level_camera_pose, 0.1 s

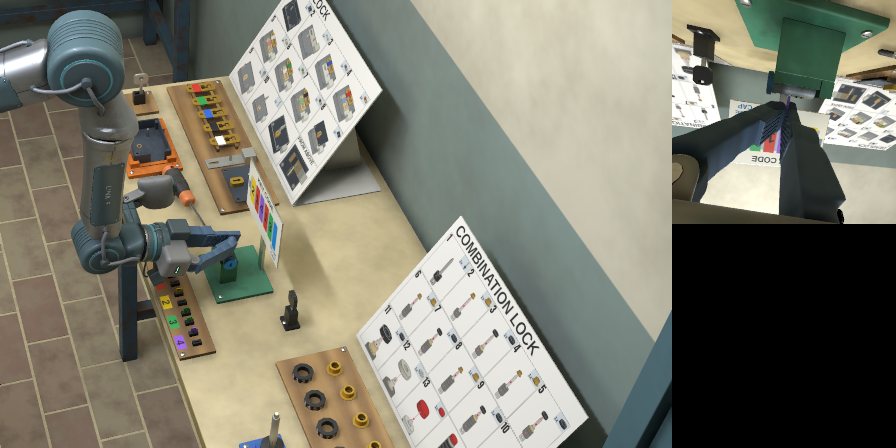R -11 1418 1391, 88 26 39, -38 -11 92, 0. Camera 1515, 8 69 71, 99 -12 0
R497854598588526539462489592000

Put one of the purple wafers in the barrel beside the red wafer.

R497855598588526539462489592000
